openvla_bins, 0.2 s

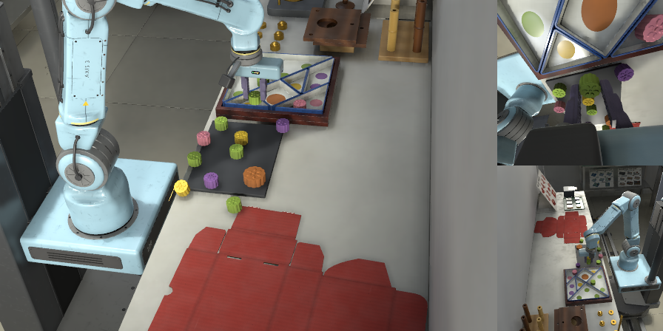R 1 -163 1543, 6 77 64, 97 12 -23, 28. Camera 942, -6 -77 -64

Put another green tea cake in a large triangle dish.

142 104 152 128 126 126 97
